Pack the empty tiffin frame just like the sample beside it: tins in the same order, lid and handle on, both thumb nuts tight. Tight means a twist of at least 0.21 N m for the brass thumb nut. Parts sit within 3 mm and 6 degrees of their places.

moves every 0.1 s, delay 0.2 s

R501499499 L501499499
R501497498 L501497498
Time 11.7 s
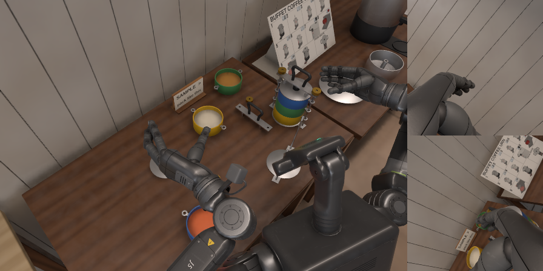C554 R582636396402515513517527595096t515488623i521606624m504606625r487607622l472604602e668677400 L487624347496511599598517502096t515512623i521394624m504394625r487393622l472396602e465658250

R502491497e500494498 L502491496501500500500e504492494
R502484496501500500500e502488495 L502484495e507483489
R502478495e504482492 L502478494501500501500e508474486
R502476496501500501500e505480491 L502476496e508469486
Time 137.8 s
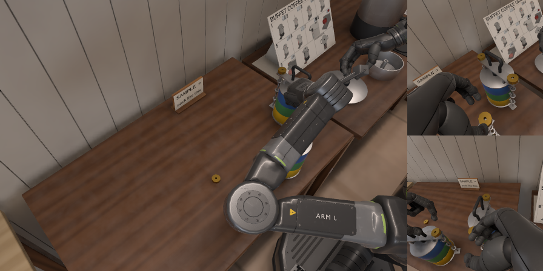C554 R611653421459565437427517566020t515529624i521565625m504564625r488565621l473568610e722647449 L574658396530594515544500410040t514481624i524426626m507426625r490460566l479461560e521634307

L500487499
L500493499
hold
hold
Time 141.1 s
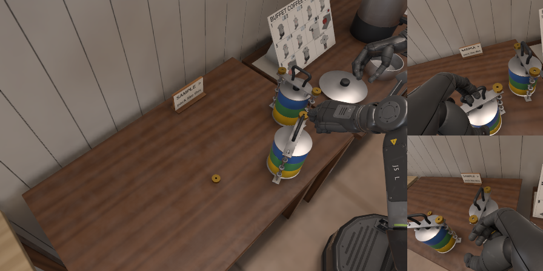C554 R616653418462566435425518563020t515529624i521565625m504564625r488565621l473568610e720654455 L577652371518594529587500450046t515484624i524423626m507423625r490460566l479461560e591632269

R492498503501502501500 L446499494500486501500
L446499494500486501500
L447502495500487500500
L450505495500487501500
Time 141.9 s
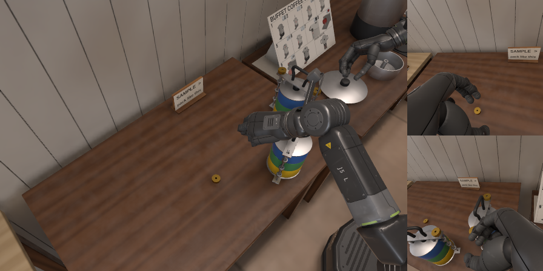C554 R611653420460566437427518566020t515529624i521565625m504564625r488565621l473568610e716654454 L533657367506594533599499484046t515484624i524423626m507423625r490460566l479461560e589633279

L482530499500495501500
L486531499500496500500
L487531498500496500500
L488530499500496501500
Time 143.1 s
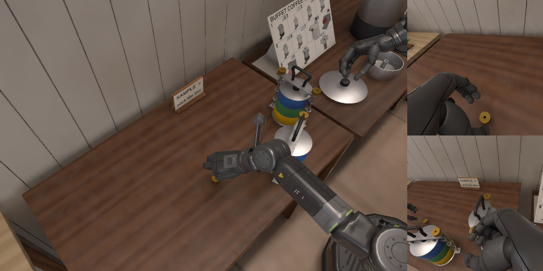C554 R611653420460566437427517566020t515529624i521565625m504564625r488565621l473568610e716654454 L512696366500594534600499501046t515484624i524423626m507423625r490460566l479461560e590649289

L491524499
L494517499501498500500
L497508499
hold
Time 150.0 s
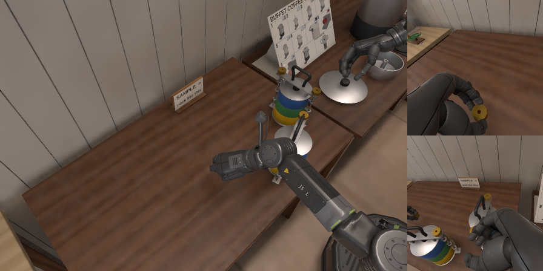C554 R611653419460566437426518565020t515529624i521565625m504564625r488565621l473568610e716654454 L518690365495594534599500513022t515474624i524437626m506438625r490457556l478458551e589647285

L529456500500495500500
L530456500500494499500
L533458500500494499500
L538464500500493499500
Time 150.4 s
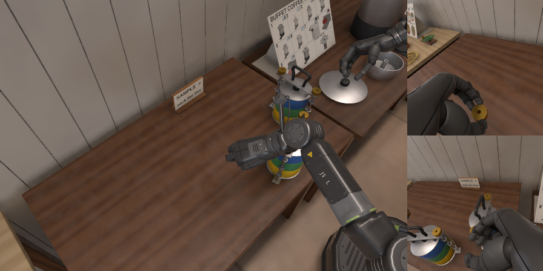C554 R611653419460566437426518565020t515529624i521565625m504564625r488565621l473568610e716654454 L529673365492594534598500521022t515474624i524437626m506438625r490457556l478458551e589639281

L544470499500491500500
L548482499499490499500e501487502
L550492500499490499500
L542503500500492499500
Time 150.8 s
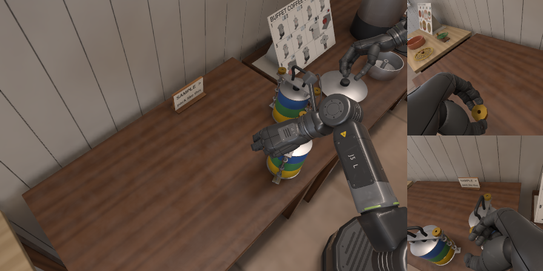C554 R611653419460566437426518565020t515529624i521565625m504564625r488565621l473568610e716654454 L546661365488594533594500533022t515474624i524437626m506438625r490457556l478458551e589634281

L531513500500494499500
L517517500
L507515500t500490498m500504498
L501509499t500492498i499505498
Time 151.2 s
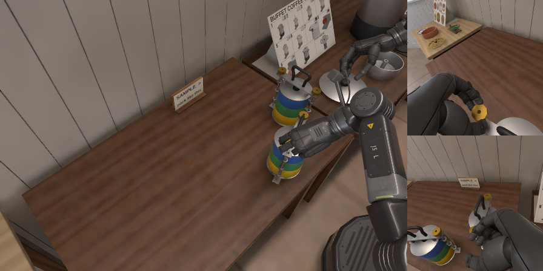C554 R611653420460566437426518565020t515529624i521565625m504564625r488565621l473568610e716654454 L559665365486594532591500541022t515474624i524437626m506438625r490457556l478458551e589635282

Lm501503499
Li499504499
hold
L501498500
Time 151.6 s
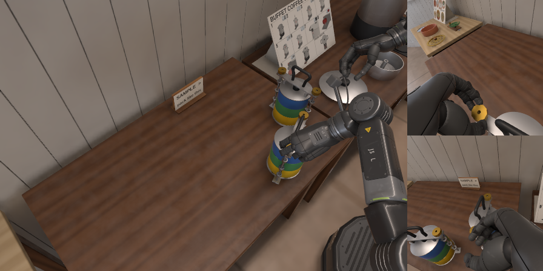C554 R611653419460566437426518565020t515529624i521565625m504564625r488565621l473568610e716654454 L559668365486594531591500541022t515475624i524437625m506438625r490457556l478458551e589636282

hold
hold
L501498500
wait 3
L501502500
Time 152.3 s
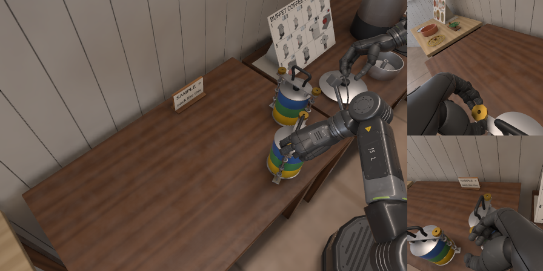C554 R611653420460566437427518566020t515529624i521565625m504564625r488565621l473568610e716654454 L559667365486594531591499541022t515475624i524437625m507438625r490457556l478458551e589636282

L502505500
L502507500501500500500
L501506499
hold
L501501499
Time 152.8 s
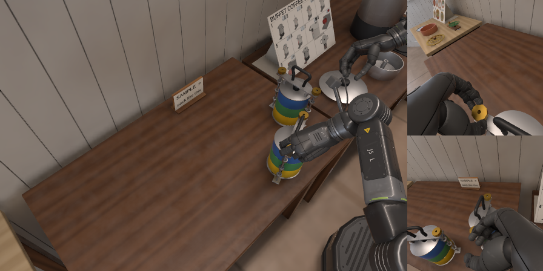C554 R611653420460566437427518566020t515529624i521565625m504564625r488565621l473568610e716654454 L559670365486594532591499541022t515474624i524437625m507438625r490457556l478458551e589637282

hold
hold
hold
L502501499
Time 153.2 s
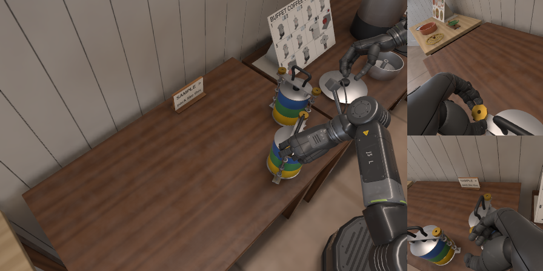C554 R611653420460566437427518566020t515529624i521565625m504564625r488565621l473568610e716654454 L559671365486594532591499541022t515474624i524437625m507438625r490457556l478458551e589638282

L502503499t501492498m499504498
L501503499500500499500
hold
hold
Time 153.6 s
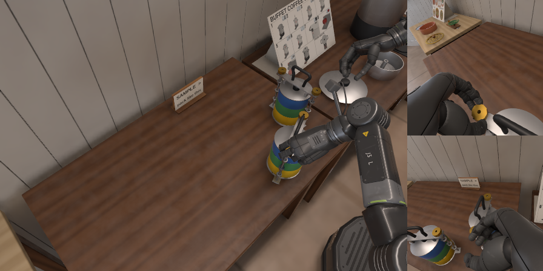C554 R611653420460566437427518565020t515529624i521565625m504564625r488565621l473568610e716654454 L559672365487594532591499541022t515474624i524437626m506438625r490457556l478458551e589638282

hold
Rt500495501i500506502m500503501r500499500
Rt500483502i501520503m500513503r501489493l501494498
Rt500469501i502531502m501528503r502477476l505480487
Rt500465498i502530498m502531501r502476455l507471468
Rt500474496i501522496m502529497r502488456l505478459
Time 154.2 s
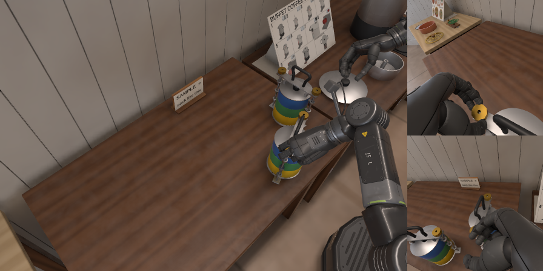C554 R611653420460566437426518565041t515519626i522578628m504572627r488558617l474564608e716654454 L559672365487594532591498541022t515474624i524437626m506438625r490457556l478458551e589638282

Rr501497474l501492467
Rr500501489l499501484
Rr500501496l500501495
Rr500501497l500501496
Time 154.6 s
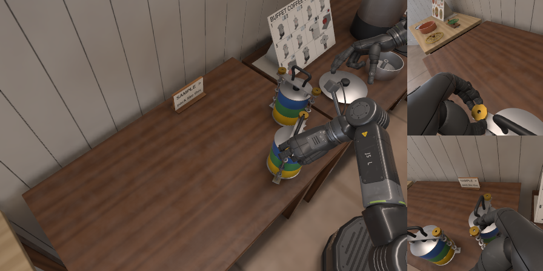C554 R611653420460566437427518566096t515488623i523604625m506605625r490539570l479538565e716654454 L559672365487594532591498541022t515474624i524437626m506438625r490457556l478458551e589638282

Rl501500498 Lt502491499i499506498
Rr500500499l500500498 Lt502490498m500505498
Rl500500499 Lt502489498i499507498
Rt501501500i500499500m500499500 Lt501490498i499506498
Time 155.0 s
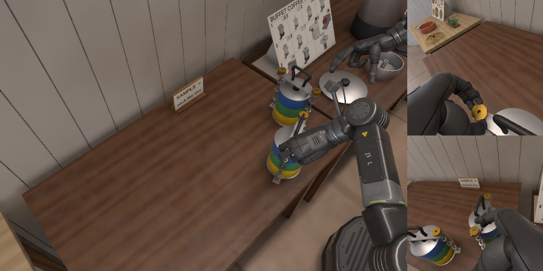C554 R611653420460566437427518566096t515487623i523605625m506606625r490540567l479539561e716654454 L559672365487594532591498541022t515474624i524437625m506438625r490457556l478458551e589638282

R496498497502496500500t500506502i500493501m500493501 Lt501493499i499505499m500503499
R489497493504489501500t500512501i500489500m500488500
R483496489506484501500t500515501i501492499m500488500 L501499500t501492499m500504499
R481496488508483502500m500489500 Lt501491498i499506498
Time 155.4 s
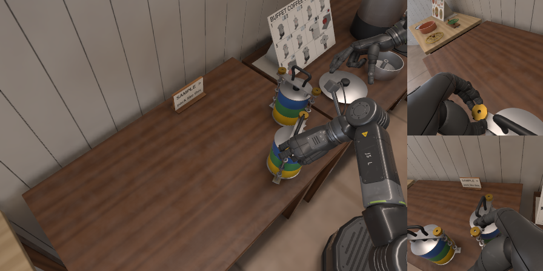C554 R609652418464568436422516561091t515492624i523596627m506600626r490540566l479539560e713653454 L559672365487594532591498541022t516474625i524437626m506438625r490457556l478458551e589638282

R481496488508483502500i500494499m500488500 Lt501489497m500505498
R482496489508483502500i500489500m500488500 Li499507498
R482497489508483502500t500501498i500487500m500488500 Lt501491498i499506498
R482497488508483502500t500507499i500490500m500495500 Lt501493499i499505499m500503499
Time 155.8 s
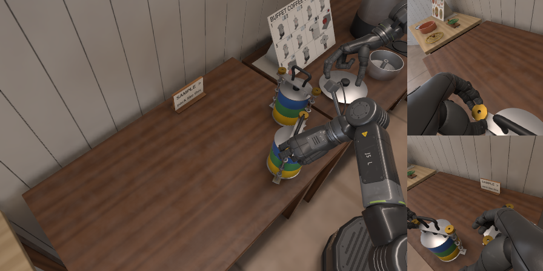C554 R601652414479574437409508540066t515504625i524587625m506585625r490540566l479539560e702651450 L559672365487594532591498541022t515474624i524437625m506438625r490457556l478458551e589638282

R482498487508482501500t500512500i500495500m500495500
R481497487508482502500t500507500i500499500m501500500
R481498488508483502500t500508500i500494500m500493499r500500499l500500499 Li499505498
R482499488508483502500t500501500i500499500m500499500r499500500l501500500
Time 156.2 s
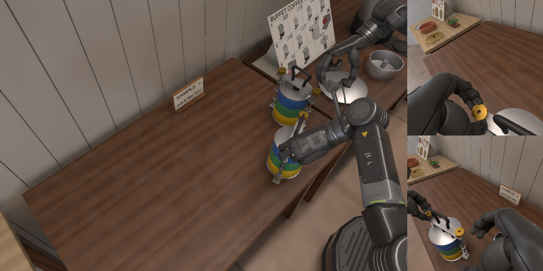C554 R593651409493581442401503516049t515513624i524577625m506578625r490540566l479539560e690648444 L559672365487594532591498541022t515475625i524437626m507438625r490457556l478458551e589638282

R482501487508483502500t500503500i500498500m500498500
R482503487508483502500i500502500m500502500r500500501
R482507487508483502500m500501500
R482511488509483502500
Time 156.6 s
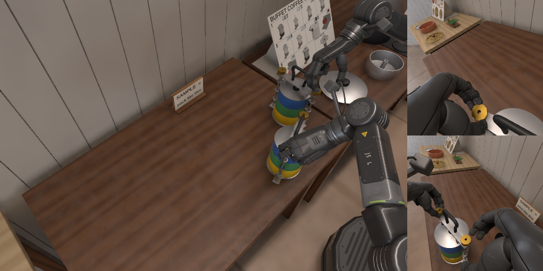C554 R585652404505587451400500491044t515516624i524575625m506575625r490540566l479539560e679643434 L559672365487594532591498541022t515475625i524437625m507438625r490457556l478458551e589638282

R484517488508484502500
R485522489507485502500
R488522491506487502500
R492517493505490502500e486490479
